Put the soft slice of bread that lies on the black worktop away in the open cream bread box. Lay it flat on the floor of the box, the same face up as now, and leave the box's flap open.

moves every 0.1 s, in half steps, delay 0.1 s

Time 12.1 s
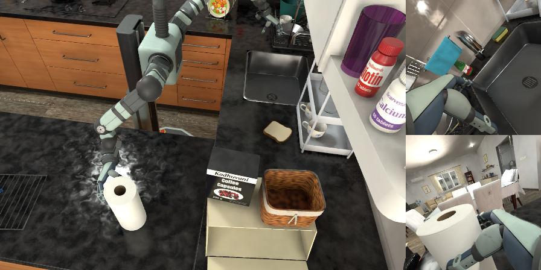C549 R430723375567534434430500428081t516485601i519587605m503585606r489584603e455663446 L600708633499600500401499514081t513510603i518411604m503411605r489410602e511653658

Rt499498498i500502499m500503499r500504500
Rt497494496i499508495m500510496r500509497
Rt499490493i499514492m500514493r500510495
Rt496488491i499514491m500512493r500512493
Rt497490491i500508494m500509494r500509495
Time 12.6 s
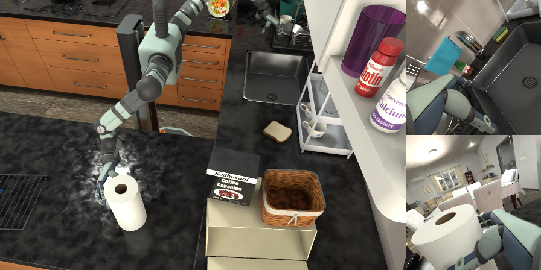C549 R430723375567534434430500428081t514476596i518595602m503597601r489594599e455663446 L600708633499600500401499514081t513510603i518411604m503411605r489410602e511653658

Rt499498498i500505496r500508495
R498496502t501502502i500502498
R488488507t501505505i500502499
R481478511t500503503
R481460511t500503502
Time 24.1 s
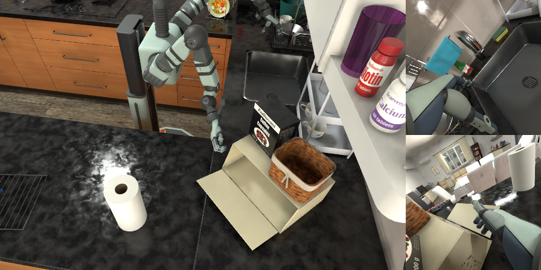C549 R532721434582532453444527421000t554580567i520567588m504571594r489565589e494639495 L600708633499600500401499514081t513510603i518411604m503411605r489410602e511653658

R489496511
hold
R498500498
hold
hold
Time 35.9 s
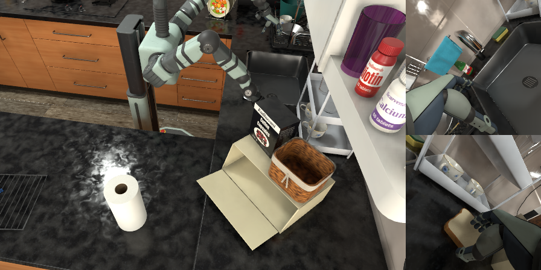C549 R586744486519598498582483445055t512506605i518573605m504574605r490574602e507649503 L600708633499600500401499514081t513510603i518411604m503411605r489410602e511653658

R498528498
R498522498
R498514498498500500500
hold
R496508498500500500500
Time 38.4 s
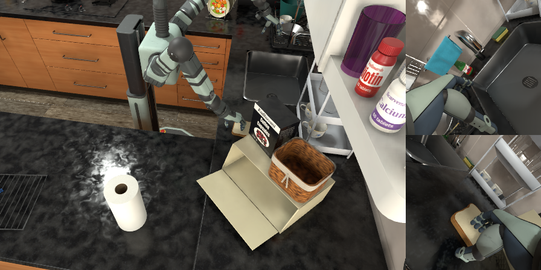C549 R541748484509599508600491497055t512506605i518573605m504573605r490574602e481640474 L600708633499600500401499514081t513510603i518411604m503411605r489410602e511653658

R440498476500478502500
R442500476500478500500m500499500e452504473
R442500476502480500500e473498492
R442500474502480500500e492492506
R444498474500480500500e503490512
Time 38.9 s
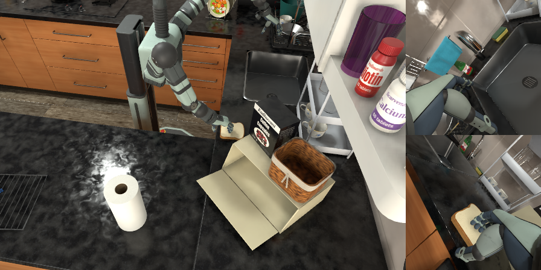C549 R527748478507599510599491515055t512506605i518573605m503573605r490574602e468641465 L600708633499600500401499514081t513510603i518411604m503411605r489410602e511653658

R446498475500480500500e509494509
R457498481500484500500e510498505
R469500486500490500500e508500503
R484500493e504500502
R494500498
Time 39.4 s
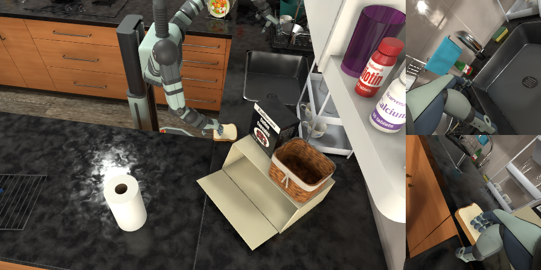C549 R514748472506599511595491530055t512506605i518573605m503573605r490574602e469640467 L600708633499600500401499514081t513510603i518411604m503411605r489410602e511653658

hold
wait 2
R500492502
R504486504500504500500e515488521
R512488507500508500500e528490526
R519496509500512500500e531496520
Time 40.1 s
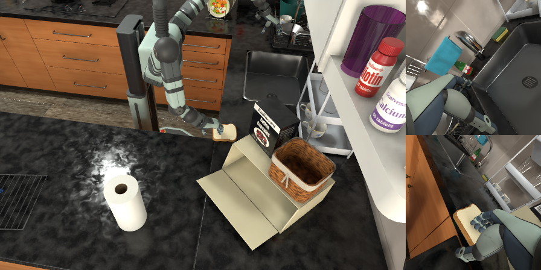C549 R515747472506599511596491528055t512506605i518573605m503573605r490574602e470638469 L600708633499600500401499514081t513510603i518411604m503411605r489410602e511653658

R514506507500510500500
R506514504500506500500
R494512496500498500500
R486502493500494500500e510506497
R481498491500490500500e512504503
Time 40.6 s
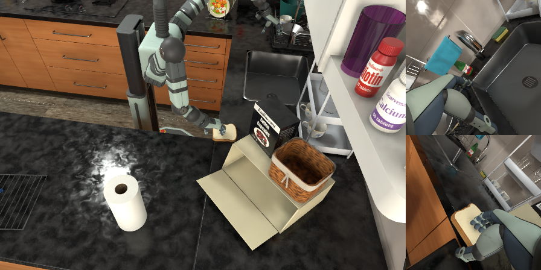C549 R518749473506599511597491524055t512506605i518573605m503573605r490574602e474639471 L600708633499600500401499514081t513510603i518411604m503411605r489410602e511653658

R479500491500490500500m500501500e510506499
R481500491500490500500
R486498493500492500500
R490500497
Rm500499500
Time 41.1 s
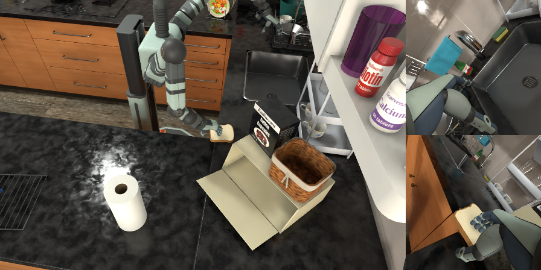C549 R513748471505599511594491532055t512506605i518573605m503574605r490574602e475640470 L600708633499600500401499514081t513510603i518411604m503411605r489410602e511653658

hold
R498498500
R498498500500500498500
R496500498505500486500
R496504500510500471500e476538443
R496506498512500465500e480554435
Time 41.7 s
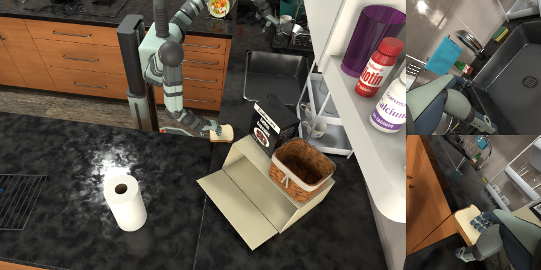C549 R513749471512598514594484532055t512505605i518573605m503573605r490574602e473641467 L600708633499600500401499514081t513510603i518411604m503411605r489410602e511653658

R498506498510500463500t500501500m500499500r500499500
R500508502510500463500t500503500i500499500r500496500
R502510506512500465500t500501500m500499500r500499500
R504510506510500465500i500501500r500497500
R506508506508500467500t500502500i500499500m500499500r500496500
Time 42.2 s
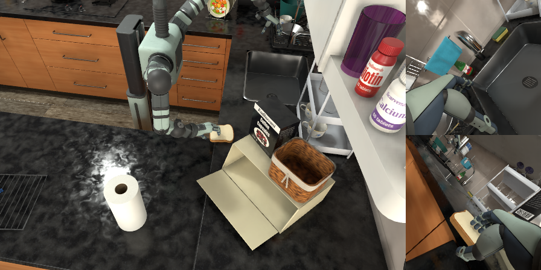C549 R514750471541589522584454528053t513507605i518572605m503572605r490572602e464658450 L600708633499600500401499514081t513510603i518411604m503411605r489410602e511653658

R506506504508500473500t500501500r500499500
R502504504507500480500t500504500i500496500m500495500r500497500
R502502504503502486500t500504500i500495500r500495500
R502498504501502490500t500506500i500494500m500494500
R500496502502500494500i500495500m500495500r500495500
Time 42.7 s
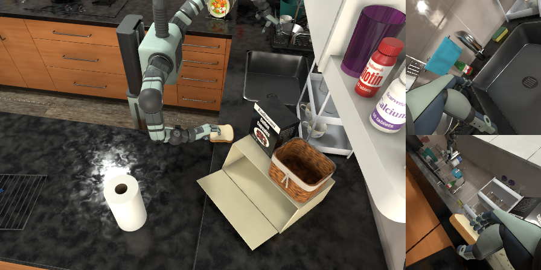C549 R516752472560575526571434524045t513511605i518568605m503568605r490566602e455673442 L600708633499600500401499514081t513510603i518411604m503411605r489410602e511653658

R500496502502500494500t500505500i500495500m500495500r500495500
R500494502502500496500t500504500i500495500m500495500r500495500
R500494502502500496500t500504500i500495500m500495500r500495500
R500492502502500496500t500504500i500494500m500495500r500495500
R500492502t500505500i500494500m500495500r500495500
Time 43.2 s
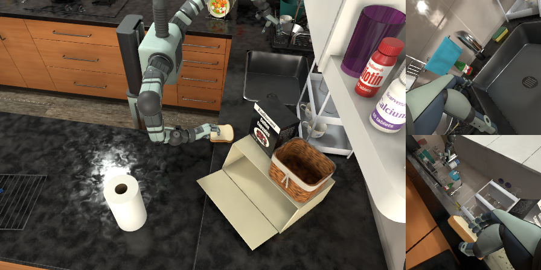C549 R517751472564572527568431523031t513517605i518561606m503560605r490559602e454676441 L600708633499600500401499514081t513510603i518411604m503411605r489410602e511653658

R498492502500500498500t500505500i500494500m500495500r500495500
R498490502500500498500t500506500i500494500m500495500r500495500
R500488502t500505500i500494500m500495500r500495500
R500488502t500505500m500495500
R500492500t500505500
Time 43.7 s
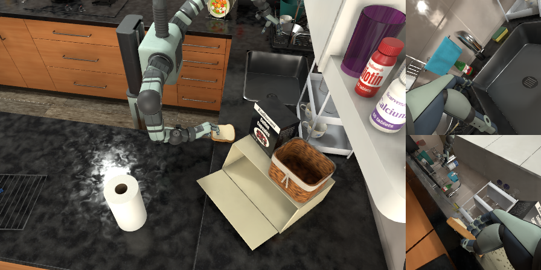C549 R517748473565571527567430523016t513524605i518552606m503553605r490552602e454674441 L600708633499600500401499514081t513510603i518411604m503411605r489410602e511653658

R498492500t500504499i500497499m500499500r500496500
R500482500500500502500t500504499i500496499m500499500r500494500
R504468502498500504500r500494500
R508456501497500508500
R510448501497500510500
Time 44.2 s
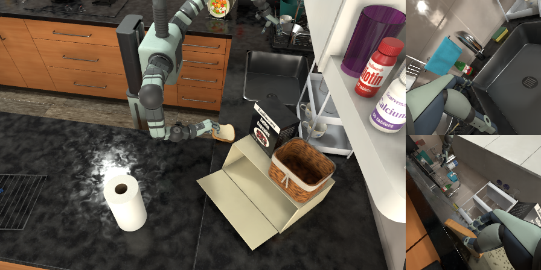C549 R518743472563573527569431523009t513528604i518548605m503550605r490545602e456669443 L600708633499600500401499514081t513510603i518411604m503411605r489410602e511653658

R510442499497502510500
R512436497495504512500
R514428495495504514500
R514426493495504514500
R514428493495506514500
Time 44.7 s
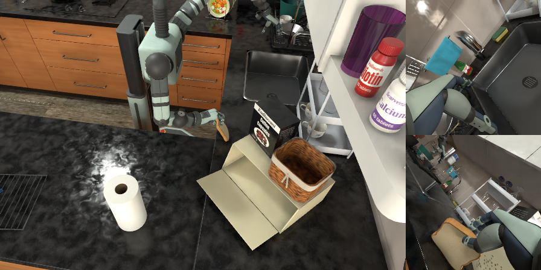C549 R522726471554581523577441524008t513528604i518548605m503550605r490544602e462647458 L600708633499600500401499514081t513510603i518411604m503411605r489410602e511653658

R514434493495506514500
R510450493497504510500
R506466496498502506500
R502482496
R498494498
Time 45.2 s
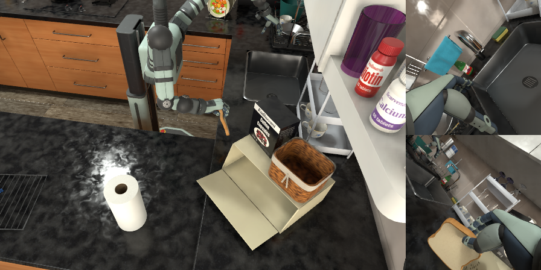C549 R525713470547586519583450523008t513528604i518547605m503550605r490544602e463632477 L600708633499600500401499514081t513510603i518411604m503411605r489410602e511653658

hold
hold
hold
hold
R498500502
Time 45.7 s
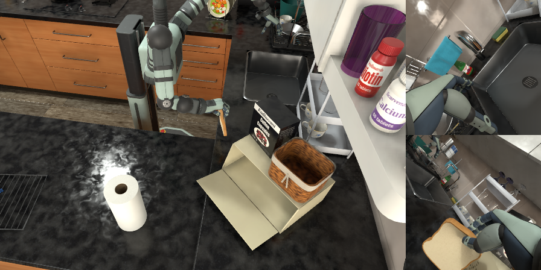C549 R525713469547586519583450523008t513528604i518547605m503550605r490544602e463632477 L600708633499600500401499514081t513510603i518411604m503411605r489410602e511653658

hold
hold
hold
hold
hold
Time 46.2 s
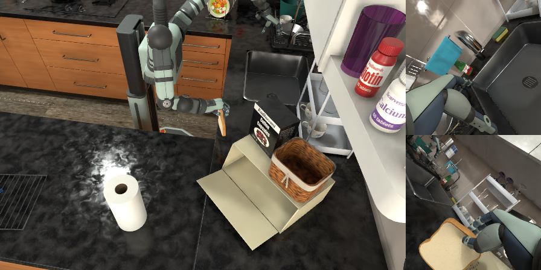C549 R525713469547586519583450523008t513528604i518547605m503550605r490544602e463632477 L600708633499600500401499514081t513510603i518411604m503411605r489410602e511653658

hold
hold
hold
hold
hold
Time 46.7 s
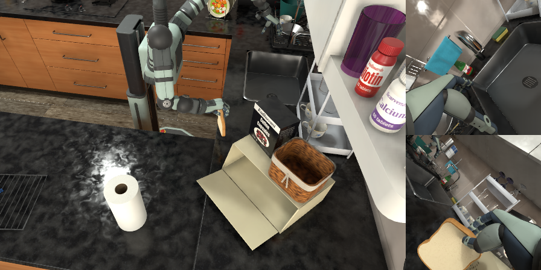C549 R525713469547586519583450523008t513528604i518547605m503550605r490544602e463632477 L600708633499600500401499514081t513510603i518411604m503411605r489410602e511653658

hold
Rt500502500
hold
Rm500499500
Ri500499500r500499500
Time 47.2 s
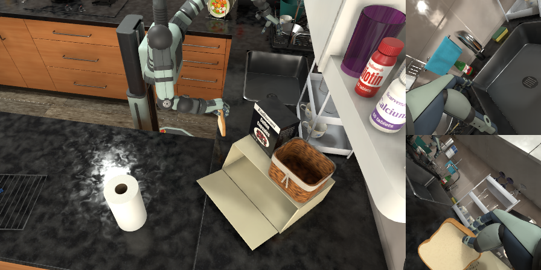C549 R525713469547586519583450523007t513529604i518547605m503550605r490544602e463632477 L600708633499600500401499514081t513510603i518411604m503411605r489410602e511653658

hold
Rr500498500
Rm500499500
hold
hold
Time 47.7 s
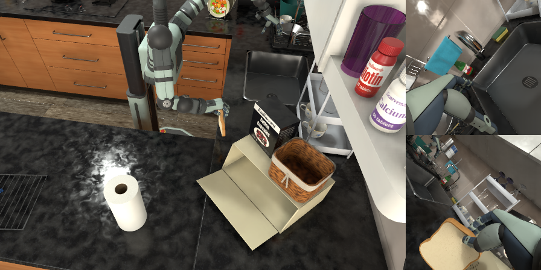C549 R525713469547586519583450523006t513529604i518547605m503549605r490542602e463632477 L600708633499600500401499514081t513510603i518411604m503411605r489410602e511653658

hold
hold
hold
hold
hold
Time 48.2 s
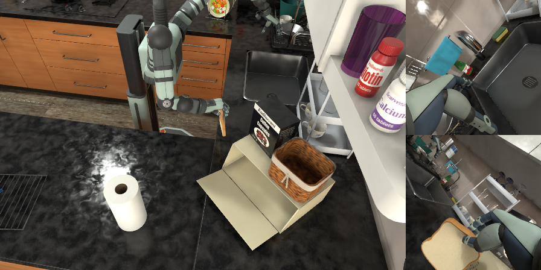C549 R525713469547586519583450523006t513529604i518547605m503548605r490542602e463632477 L600708633499600500401499514081t513510603i518411604m503411605r489410602e511653658

hold
hold
hold
Ri500499500
hold
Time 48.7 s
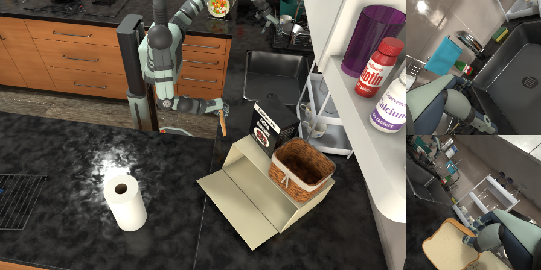C549 R525713469547586519583450523006t513529604i518547605m503548605r490542602e463632477 L600708633499600500401499514081t513510603i518411604m503411605r489410602e511653658

hold
R493498490500502500500
R488496475500506500500
R481492451500512500500
R474490434500516500500i500499500
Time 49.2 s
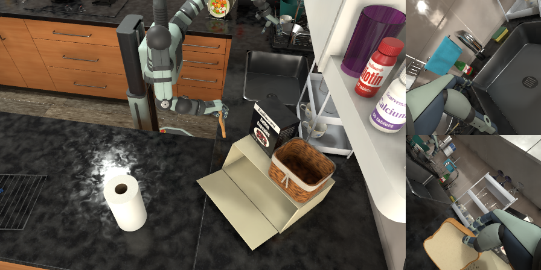C549 R524713466547586517584450521006t513529604i518547605m503548605r490542602e462632476 L600708633499600500401499514081t513510603i518411604m503411605r489410602e511653658

R469488420500520500500
R468488412500522500500
R470490410500522498500
R474490409502522496500
R478492411502522494500
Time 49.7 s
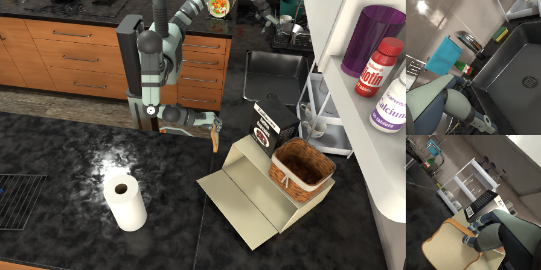C549 R516710442550586509586449505006t513529604i518547606m503548605r490542602e456634471 L600708633499600500401499514081t513510603i518411604m503411605r489410602e511653658

R482494411504520494500
R486496411505520492500
R488498411505520490500
R497500414505518486500
R509504421507516482500
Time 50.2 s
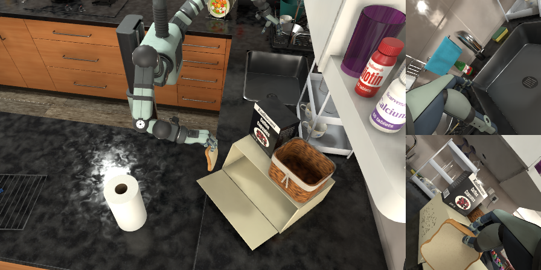C549 R512709418558582503581443486006t513529604i518547606m503548605r490542602e452642461 L600708633499600500401499514081t513510603i518411604m503411605r489410602e511653658

R528512444505508480500
R548522473503500478500
R562526494500496476500
R566526504501494478500r500499500e518566461
R565526508501492478500e526568466
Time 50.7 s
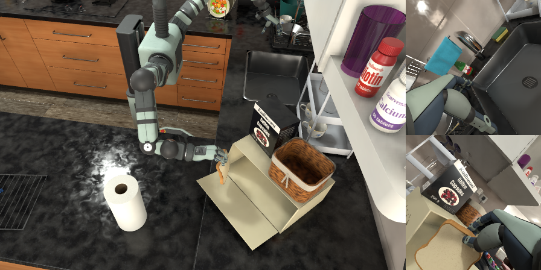C549 R523714407571570504569430481006t513529604i518547606m503548605r490542602e450657449 L600708633499600500401499514081t513510603i518411604m503411605r489410602e511653658

R561526508501490478500e518574469
R547530507499492482500
R526532506499496490500
R500530506
R480528505500500502500
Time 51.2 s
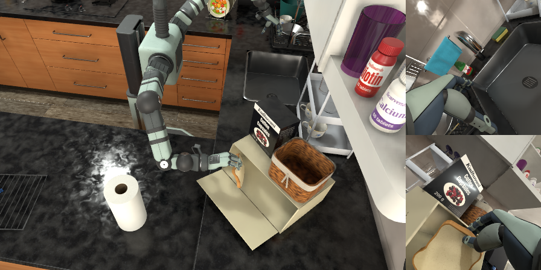C549 R537723408581557509558420485006t513529604i518547606m503548605r490541602e454675441 L600708633499600500401499514081t513510603i518411604m503411605r489410602e511653658

R468526506500498506500
R464524504501498508500
R464524502501498508500
R466524502501498508500i500499500
R476530504499498512500
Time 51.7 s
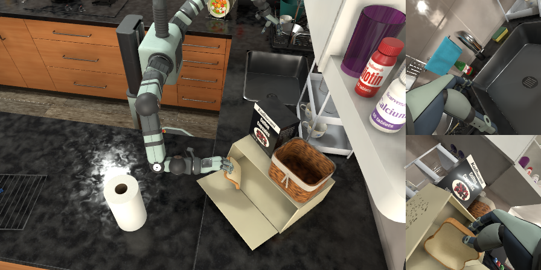C549 R529730409578562510563424486006t513529604i518547606m503548605r490541602e452677441 L600708633499600500401499514081t513510603i518411604m503411605r489410602e511653658

R490536505499498514500
R512534507499498512500
R531524510497498508500m500499500
R541518511497498508500
R543516513496500506500
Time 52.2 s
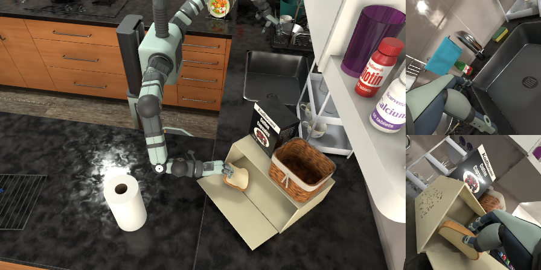C549 R531739410571570510570430488005t513529604i518546606m503548605r490541602e454679440 L600708633499600500401499514081t513510603i518411604m503411605r489410602e511653658

R543514513496500504500
R543512513496500504500i500499500e508508499
R543510511494500504500e502514496
R543508511494498504500e504514498
R543506511i500498499
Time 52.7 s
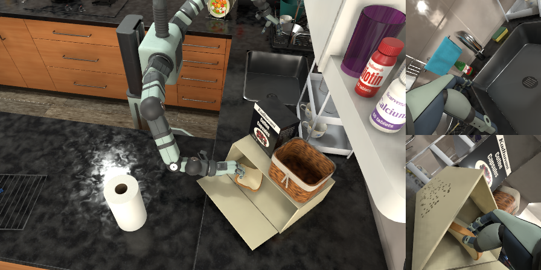C549 R543743413568573508574433491005t513529604i518546606m503547605r490541602e456681440 L600708633499600500401499514081t513510603i518411604m503411605r489410602e511653658

R543504511496500500500
R543502513494500500500
R541502513
R537502512496500500500
R529500508
